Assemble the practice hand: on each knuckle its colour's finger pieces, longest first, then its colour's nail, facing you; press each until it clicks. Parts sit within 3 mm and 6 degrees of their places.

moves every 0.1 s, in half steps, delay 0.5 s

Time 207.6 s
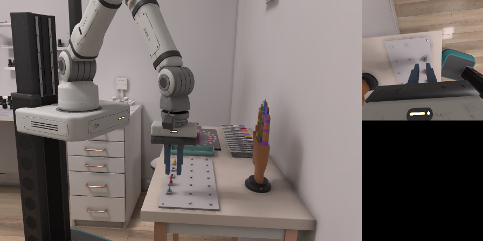C512 R495569432500600500400500505017e454441478

R500532508
R500536506
R499528502
R498516501
hold
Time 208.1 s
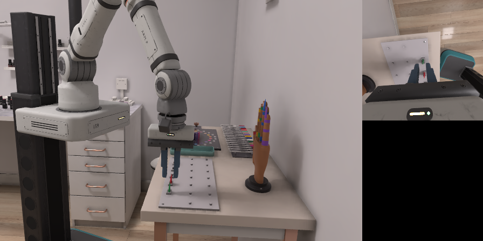C512 R494570432500600500400500505017e453441478

hold
R500500500500500500483
hold
hold
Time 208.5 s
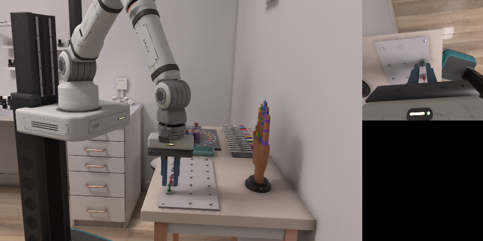C512 R494577433500600500400500505017e456445476

hold
hold
hold
hold
hold
